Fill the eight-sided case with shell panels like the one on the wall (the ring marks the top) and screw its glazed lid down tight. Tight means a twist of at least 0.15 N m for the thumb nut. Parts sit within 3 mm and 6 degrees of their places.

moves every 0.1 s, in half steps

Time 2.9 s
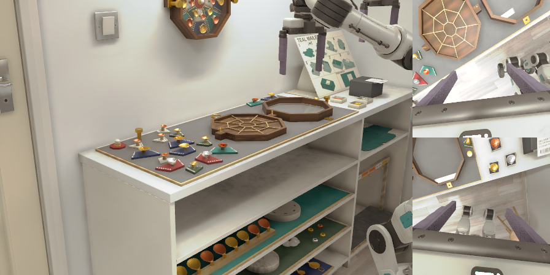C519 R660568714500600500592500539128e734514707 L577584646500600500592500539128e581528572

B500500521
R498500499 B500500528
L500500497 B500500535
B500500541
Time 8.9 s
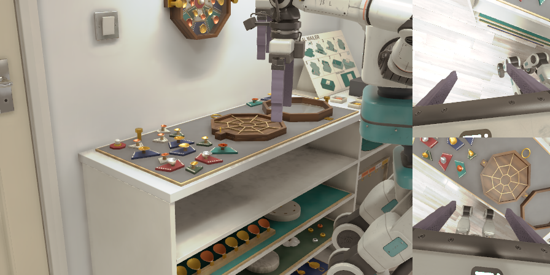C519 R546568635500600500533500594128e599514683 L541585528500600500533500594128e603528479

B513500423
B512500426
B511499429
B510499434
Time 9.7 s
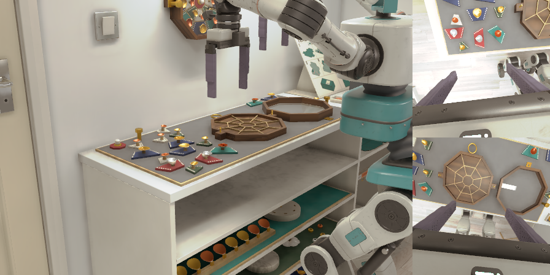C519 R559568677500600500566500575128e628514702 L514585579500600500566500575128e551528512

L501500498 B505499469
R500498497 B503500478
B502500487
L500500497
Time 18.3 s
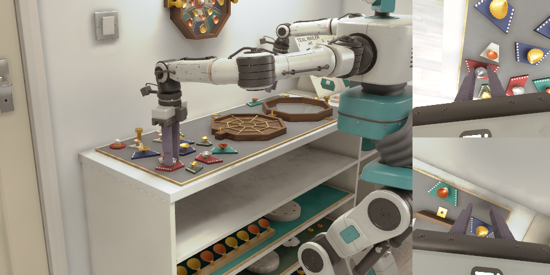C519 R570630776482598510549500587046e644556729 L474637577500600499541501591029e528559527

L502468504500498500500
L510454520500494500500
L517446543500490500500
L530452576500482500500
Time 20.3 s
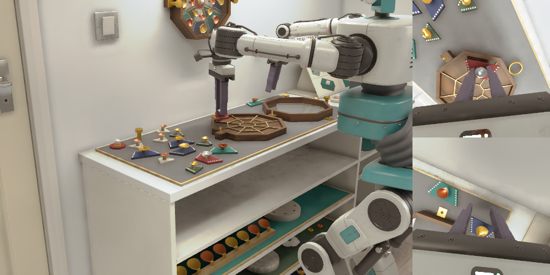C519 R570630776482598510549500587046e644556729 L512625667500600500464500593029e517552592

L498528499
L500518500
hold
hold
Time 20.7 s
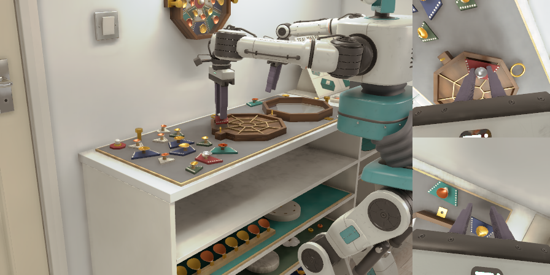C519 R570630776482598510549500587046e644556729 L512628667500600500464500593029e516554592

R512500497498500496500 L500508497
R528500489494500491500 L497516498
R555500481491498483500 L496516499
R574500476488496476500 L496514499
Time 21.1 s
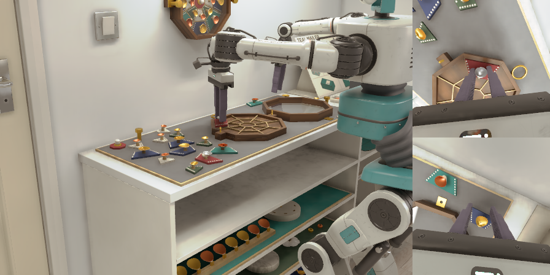C519 R576630774489599506548500588046e647555730 L512631667500600500464500593029e516555592

R564502478489498479500e512490504 L497514500
R539506485492498487500e506494502 L500514500500500500510
R518510493e500502503 L500510500500500500506
R506516499e499508502
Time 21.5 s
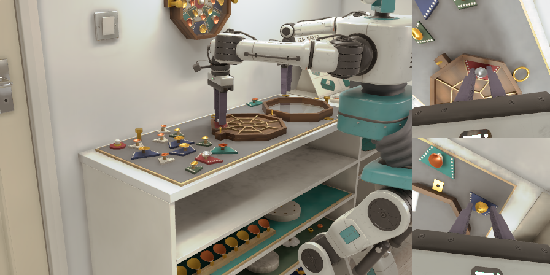C519 R586632771500600500546500589046e649554731 L511634667500600500464500593029e516556592

R500520500498502499500e492508497
R500524500e495512496
R500520500500500500500
R500512500500500500483 L501496498
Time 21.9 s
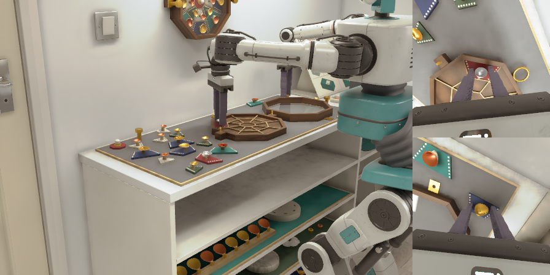C519 R586636771500600500547500588046e648556730 L511634667500600500464500593035e516556592

R500506500 L501486498
L500478500
L500476500
L497482498500498500500e501482496
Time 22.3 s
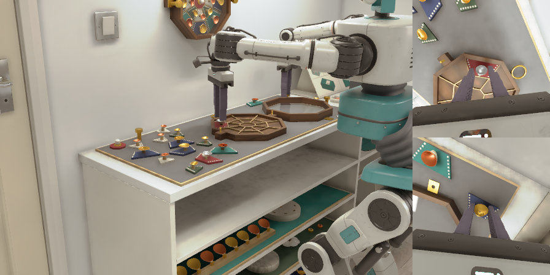C519 R586637771500600500547500588034e648557730 L511630667500600500464500593035e516555592

L483490482500494500500e497488488
L467498465500486500510
L443500439500476500500
R498498499 L420500417500468500500
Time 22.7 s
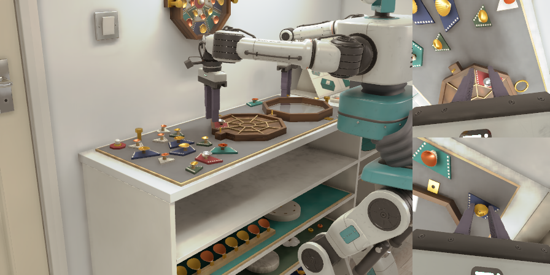C519 R586637771500600500547500588034e648557730 L504629659500600500454500589035e515553584

R498484499 L407500401500462500500e492498424
R496468495500502500500 L401500395498460499500
R491452478500510500500 L400498394500460500500
R485444456500522500500 L400502394499460502500
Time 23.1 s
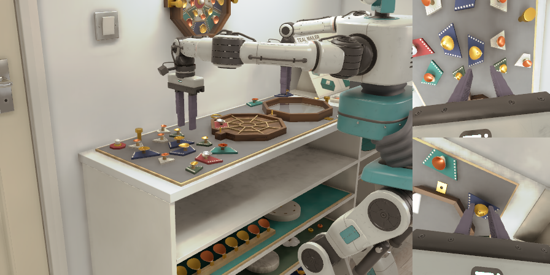C519 R584629767500600500552500585034e649553731 L480629633501600501427500568045e514554568

R472452424500538500500 L398502393499458502500
R460466394500552500500e498460493 L400500394499458502500e501502468
R452482375498562499500e482464487 L406500399499462502500e502498484
R449494366497568500500e472474484 L413500409499466502500
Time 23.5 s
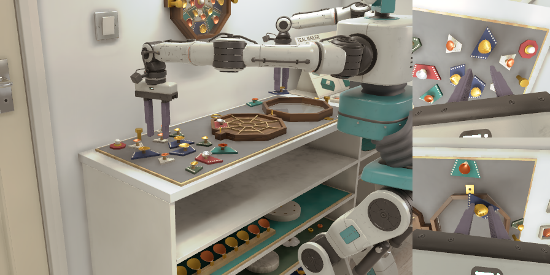C519 R575622743500600501582499557034e649545729 L458629610501600500410500543045e515555561

R447502364497570500500e461478478 L434502432499474502500
R447502364497570500500 L458504456499482502500
R447500364497568500500 L479508479
R449500366500568500500e437482457 L492512494499498502500
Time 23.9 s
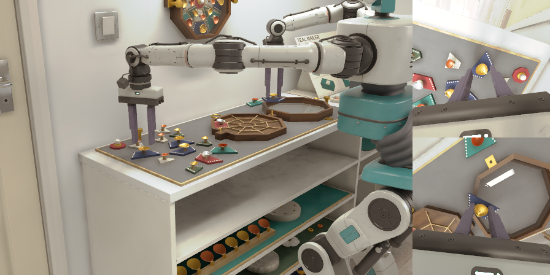C519 R564623713500600500600500509034e638541723 L450630601500600500405500533045e514557562

R449500369500568500500e436480449
R453500377499564502500e437482444 L499502502
R461500400499552502500
R472502428499538502500
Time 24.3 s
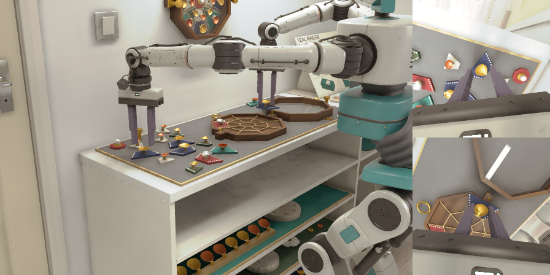C519 R555623690500600501595500469034e624537711 L450631601500600500405500532045e514557563

R483510460499522502500
R493518482499510502500
R498526496
R500528500
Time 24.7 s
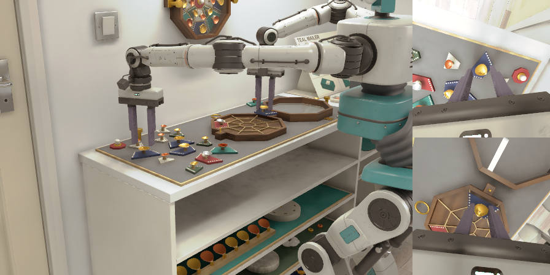C519 R553627684500600500591500459034e621539709 L450631601500600500405500532045e514557563

R502518501
hold
hold
hold
hold
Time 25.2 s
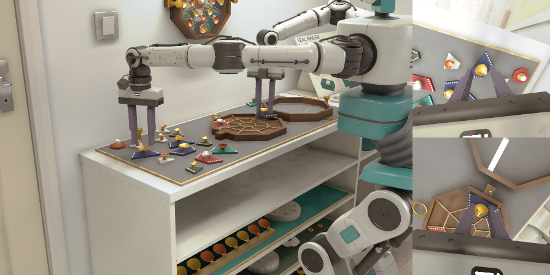C519 R553629685500600500591500459034e621540709 L450631601500600500405500532045e514557563

R499508502 L502516501500498500500
R500514503500502500500 L503530502500496500500
R502516504 L502530501
R504512505 L502520501500500500483
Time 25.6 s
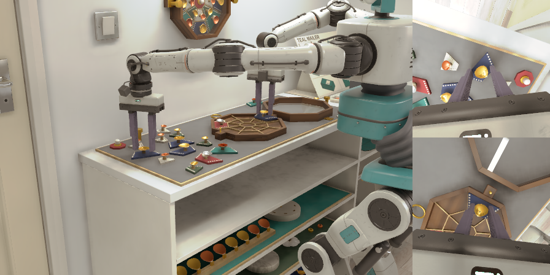C519 R553631685500600500591500458034e621541709 L450635602500600500405500531045e514559563

R502514501 L500510500
R500514500500502500510
R500510500500502500506
hold
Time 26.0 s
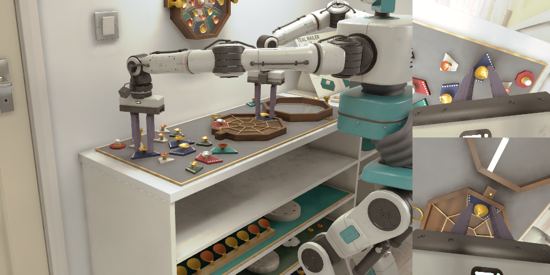C519 R553634685500600500591500458044e621543710 L450637602500600500405500531033e514560563

L500500500500500500495
hold
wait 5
R500498500 L500498500
R500486500 L502486501
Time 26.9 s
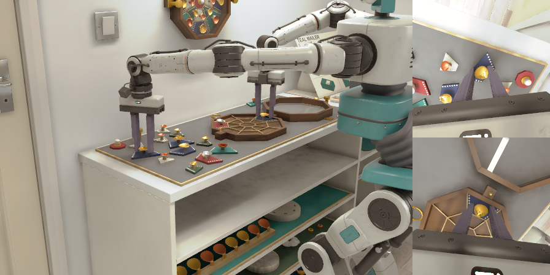C519 R553634685500600500591500458040e621543710 L450637602500600500405500531033e514559563

R500472500500498500500 L505470504500502500500
R500464507501494498500 L520452513500508500500
R500466523503486500500e507480500 L538444526500518500500
R498480556506468499500 L568452546500532500500
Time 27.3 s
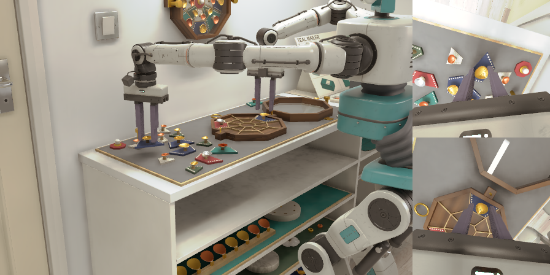C519 R553627688500600501593501463040e622539710 L455627605499600500407499538033e515556559

R495494592507448498500 L593466566500544497500e507478478
R494502624510430497500 L608484577500552497500
R494502644513416500500 L618496582500556497500
R492500652513410502500e525520529 L623500583500558497500
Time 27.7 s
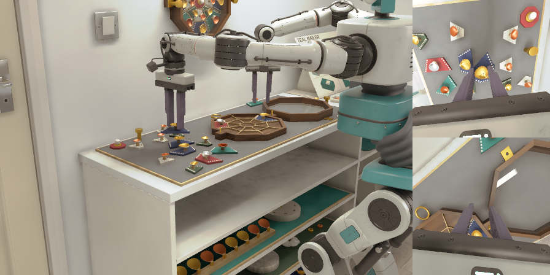C519 R552626713498600508599501513040e626544715 L478623621499600500428499569033e516553556

R491500654515410504500e528518526 L623500583500558497500
R492500647514414505500e526526525 L622502585500558497500
R492500632512420507500e523532523 L620502584501558498500
R493504602510438507500e512530514 L609502575501552498500
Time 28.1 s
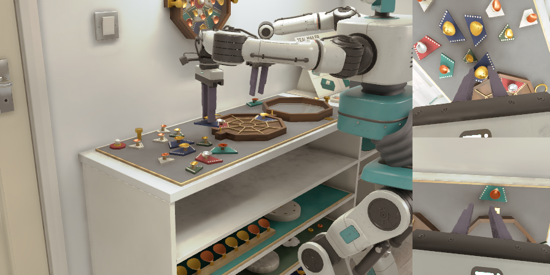C519 R550626745488599512571500570040e631549720 L504622639499600500465500594033e514551565

R495508569505458506500e501522506 L590502563500544497500
R495516534502478504500e497516500 L562502544501530496500
R497522510502492501500e497516500 L536502525501516498500
R497514500 L517508511501508498500
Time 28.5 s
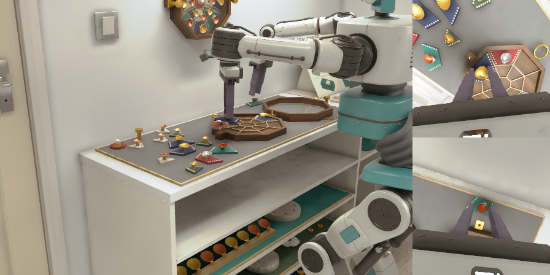C519 R550629755483598511556501583040e631554721 L519623649500600500488500599033e514550575

L505520504
L497526500
L498528499
L500518500
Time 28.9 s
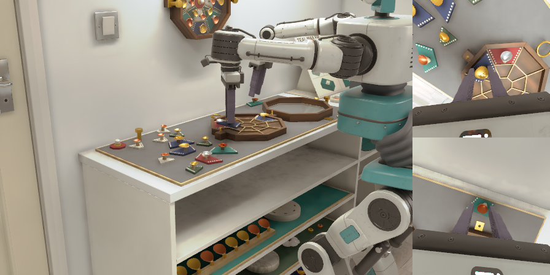C519 R550630755483598511556500583040e631554721 L519628650501600500490500599033e514553575

hold
hold
R500502503500492500500 L498506499
R501504506500484500500 L497512498
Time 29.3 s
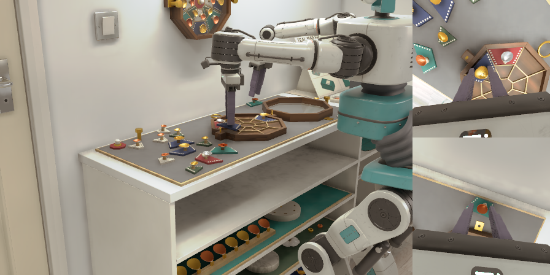C519 R550630755482598511554500584040e631555721 L519629650500600500490500599033e514553575

R501510506500486500500 L495514496
R499512504500492500500 L495514496
R499518502500496500500 L498514499
R500522500 L500514500500500500510
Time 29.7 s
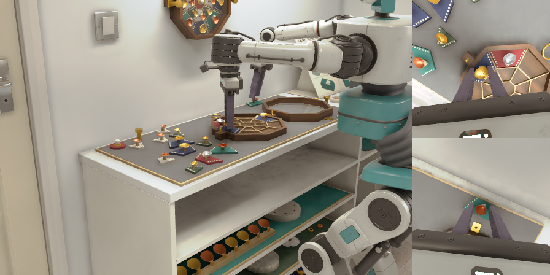C519 R550633756482598509547500588040e631557721 L519632649501600500490500599033e514555575

R500520500 L502510501500500500506
R500512500500500500484
hold
R500502500
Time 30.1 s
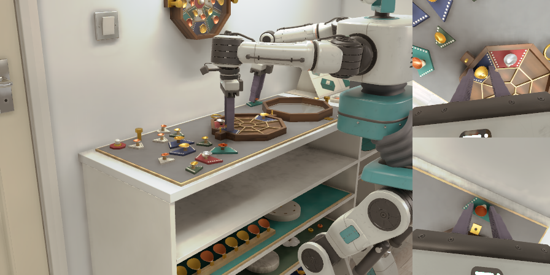C519 R550636756482598509547500588040e631559721 L519634649501600500490500599039e514555575

hold
hold
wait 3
L500498500
L500486500
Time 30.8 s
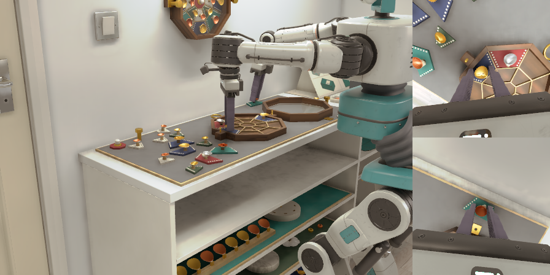C519 R550636756482598509547500588030e631559721 L519633649501600500490500599039e514555575

L500472497
L497470490500498500500e501482488
R500498500 L493476480500492500500
R500486497 L480488450500482500500
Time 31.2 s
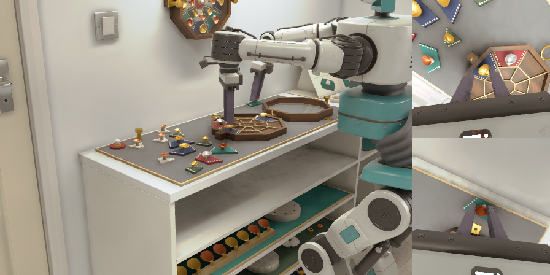C519 R550636756482598509547500588030e631558721 L518627646500600500485500599039e514552572

R500468493500498500500 L468496416500472500493
R502450474500492500500 L459498386500460500500
R506442449500486500500 L452500368498454499500
R509452412500476500500e538446516 L450500361498452499500
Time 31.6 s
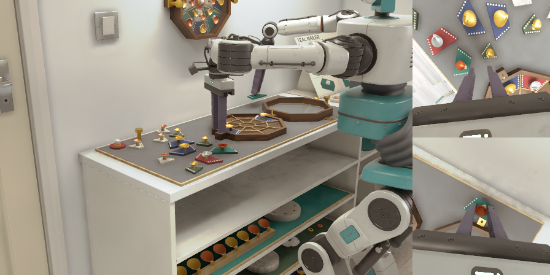C519 R550626750481598509542500591030e635552723 L509627624501600501460500592032e518555549

R512468381500466500500 L449500359497452500500
R515484361498462499500 L449500359499452502500
R515496351498460499500 L448500360499450502500
R515502348498458499500e502484497 L449502366497452500500
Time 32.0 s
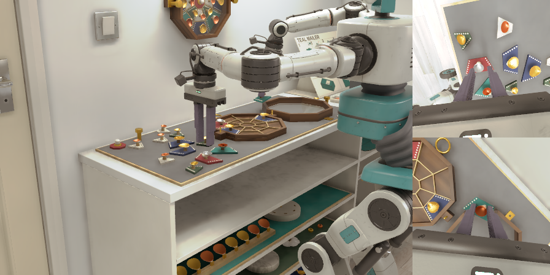C519 R554622717479598503512499599030e641544726 L497627589500600501425499567032e531559524

R516502349498456499500e490482490 L456502376497458500500
R516500349498456499500e479484484 L466504406497468500500
R515500351498458499500 L477508437498478499500
R513500364498462499500 L487518468500490500500
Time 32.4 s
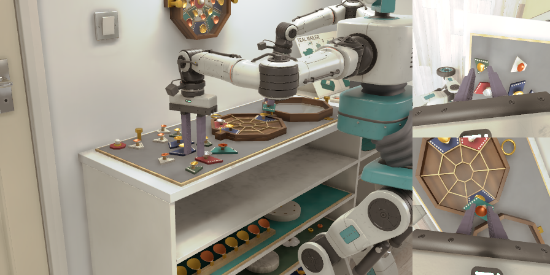C519 R557622684479598497479499598030e637541722 L490629570501600501413500549032e540562514

R512502381498468499500 L496522489499496502500
R510502414498476499500 L498514499
R506502449498486499500e482498487
R503508477497494500500e492500494
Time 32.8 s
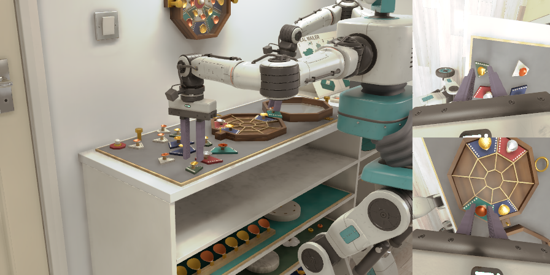C519 R559622668481598493465500593030e630540718 L490631569500600500412500548032e540562514

R500518493e497508500
R500526500e494510498
R499528502e494510498
R499518502e497510500
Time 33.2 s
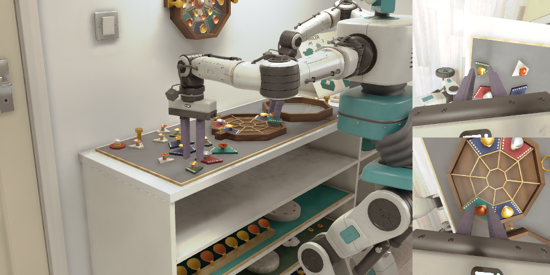C519 R559628667481598492464500593030e629542717 L490631569500600500412500548032e540562514

hold
R500500500
hold
R500502500 L500502500
R500508500500498500500 L502510504500496500500
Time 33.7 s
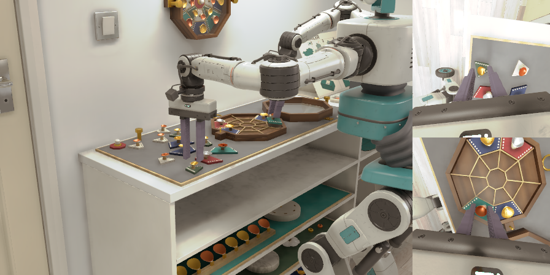C519 R559628667481598492464500593030e629543717 L490631570500600500412500548032e540562514

R500514500 L504520505500494500500
R503514500 L502522504500496500500
R506512499 L502522501
R503514500 L500516500
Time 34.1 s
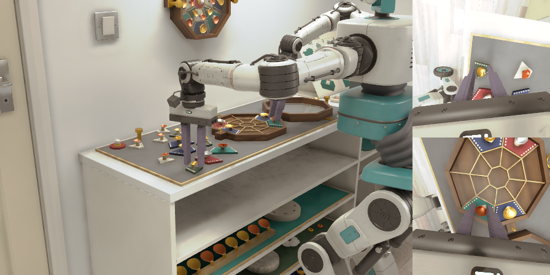C519 R560631667481598492464500593030e629544718 L490636570500600500411500545032e540562514

R500514500500500500510 L500510500500500500483
R498510499500500500506 L500506500
hold
hold
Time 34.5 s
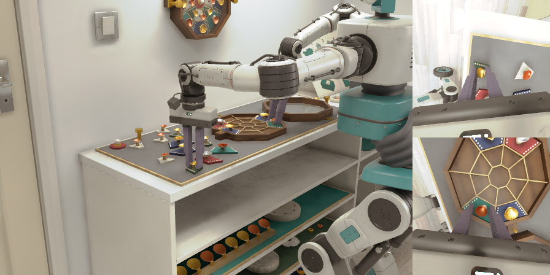C519 R560633667481598492464500593039e629545718 L490637570500600500411500545021e540562514

R499500502
hold
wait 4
R500498500
R500486500
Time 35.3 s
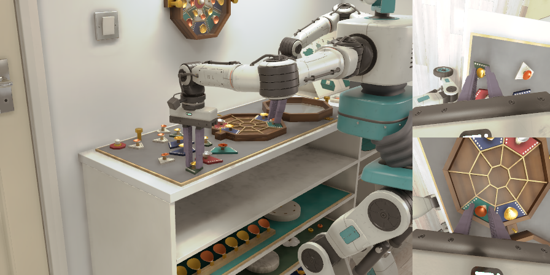C519 R560633667481598492464500593036e629545718 L490637570500600500411500545021e540562514

R500474500500498500500 L500498500
R505472506501494498500 L500486500
R512478517500488497500 L504472505500502500500
R529488542500472497500 L513464522500508500500
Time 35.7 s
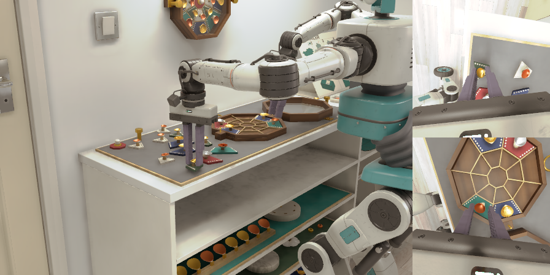C519 R561627669482598492459500591036e631543719 L491634571500600500411500546021e540562514

R547498571502456497497e560504540 L523464545500516500500
R563502596504440495500 L541478579500528500500
R573500613505426494500 L557494604500538500500
R579500620508420493500e585514537 L568500619500544500500
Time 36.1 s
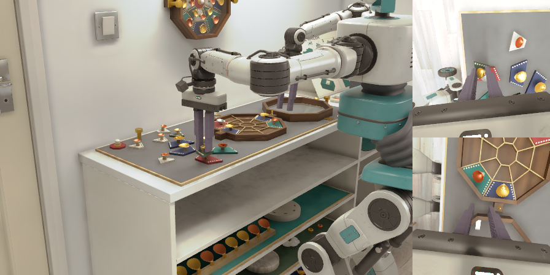C519 R572627686488599488429500571036e648546729 L497629583500600500420500560021e534560520

R581500622509420494500e582508527 L572500627501548498500e441480578
R580500623510420497500e577506521 L570500629501548498500
R578500625510420497500e578508516 L569498630501548498500
R580500623510420500500e574508511 L573502628501548498500
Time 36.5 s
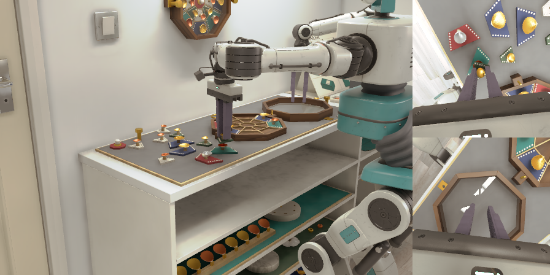C519 R589627713498599489402500517033e666548734 L513629612500600499446500584021e520555541

R580502623510418500500e571506506 L572500627503548500500
R578500622510418500500 L570500629503548500500
R576500618509422502500 L565500622501544498500
R565500602508432503500 L555500600501536498500
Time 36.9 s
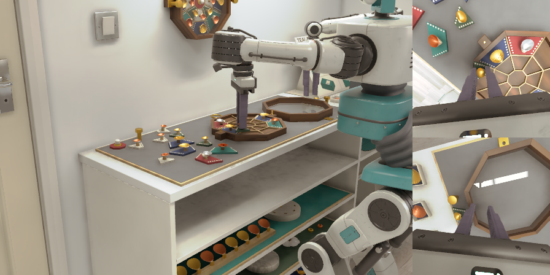C519 R609627743502600497413500451033e682551735 L530629643500600499484501599021e514552571

R553500583505446504500 L540498573503528500500
R533502553504464501500 L521500541503516500500
R516510525504482501500e511498498 L508500519
R506518509
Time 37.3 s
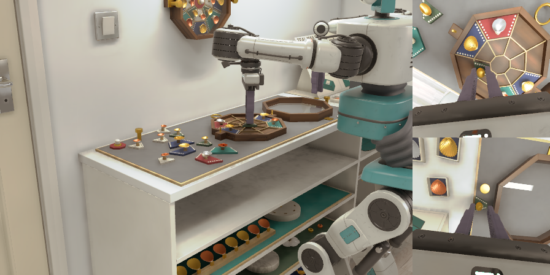C519 R617628756500600500430500429033e689552734 L536629654500600500498500600021e515552583

R500520503500498500500
R498516499 L498500499500502500500
hold
hold
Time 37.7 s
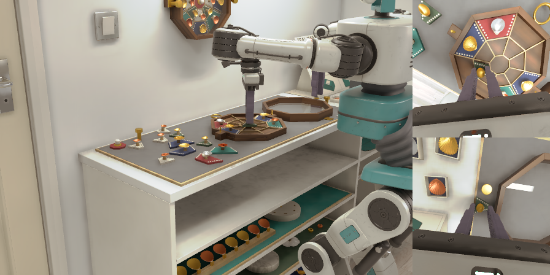C519 R617631756500600500431500428033e688553734 L536629654500600500499500600021e515552582

hold
R499508504 L500508500
R500518507500498500500 L500516500
R499524504 L500520500
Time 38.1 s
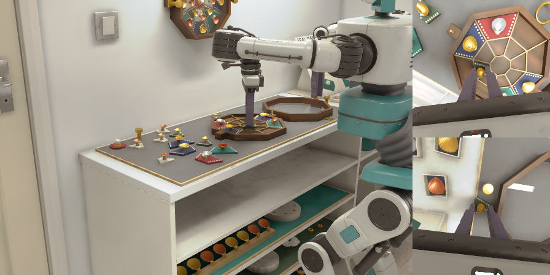C519 R617634757500600500431500427033e688554735 L536631654500600500499500600021e515553583

R502522501 L500518500
R502516501 L500514500
R500510500500500500483 L500510500500500500510
R500506500 L500506500500500500506
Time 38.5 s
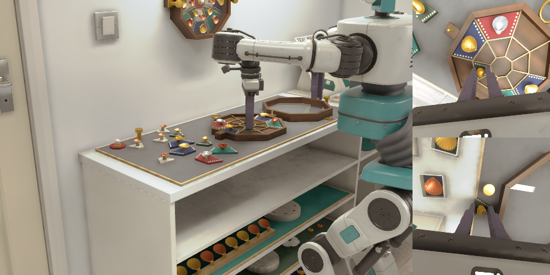C519 R617637757500600500431500427033e687555735 L536634654500600500499500600021e514554583

R500502500
hold
hold
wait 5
L500498500
